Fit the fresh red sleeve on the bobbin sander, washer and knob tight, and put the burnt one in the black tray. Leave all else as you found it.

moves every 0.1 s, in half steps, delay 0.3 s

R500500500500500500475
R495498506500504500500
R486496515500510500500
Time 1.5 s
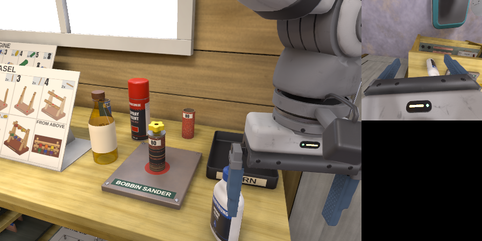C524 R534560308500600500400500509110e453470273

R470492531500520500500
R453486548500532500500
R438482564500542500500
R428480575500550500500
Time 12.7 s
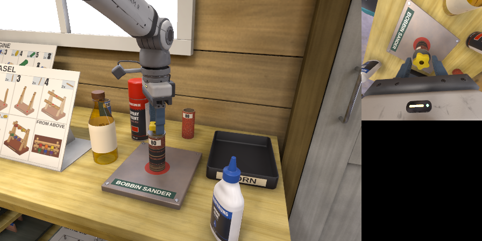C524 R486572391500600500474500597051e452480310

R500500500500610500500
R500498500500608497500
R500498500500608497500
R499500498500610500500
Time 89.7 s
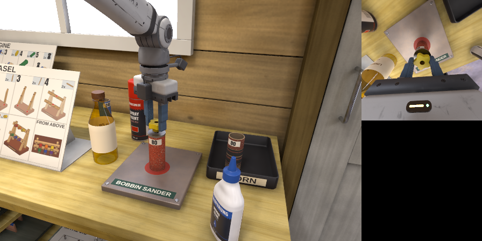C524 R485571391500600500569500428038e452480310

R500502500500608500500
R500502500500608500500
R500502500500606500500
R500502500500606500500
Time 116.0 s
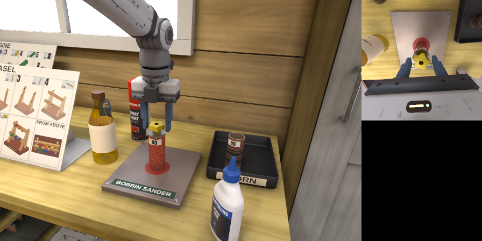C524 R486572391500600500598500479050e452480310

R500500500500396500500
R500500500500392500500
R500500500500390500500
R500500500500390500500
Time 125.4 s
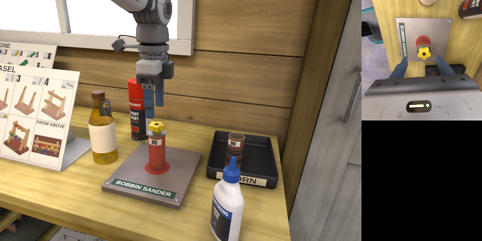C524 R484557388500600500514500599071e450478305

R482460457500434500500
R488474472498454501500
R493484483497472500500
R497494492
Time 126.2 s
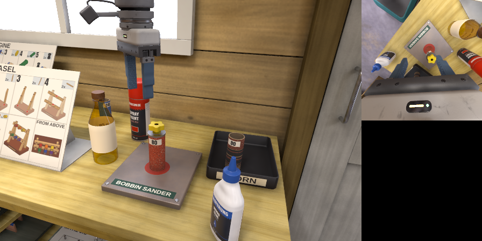C524 R478542374500600500444500583071e443471289

hold
hold
hold
hold
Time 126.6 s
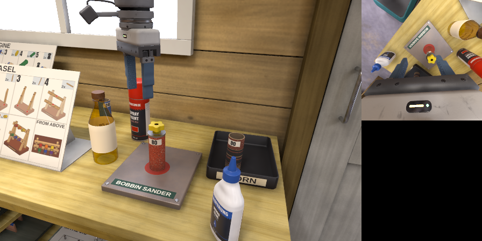C524 R478542374500600500444500583071e443471289

hold
hold
hold
hold
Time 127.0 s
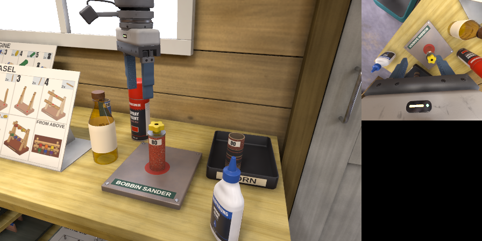C524 R478542374500600500444500583071e443471289

done
